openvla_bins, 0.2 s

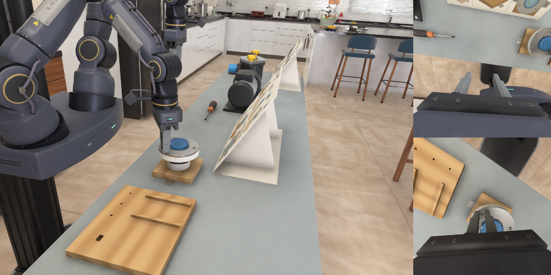R -116 25 833, -5 90 44, -34 -43 84, 13. L -109 -255 1040, -5 90 43, -21 41 -89, 50. Base. Camera 486, 5 -90 -43

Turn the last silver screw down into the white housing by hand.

129 120 125 128 121 125 29 128 128 128 128 128 128 115 128 128 128
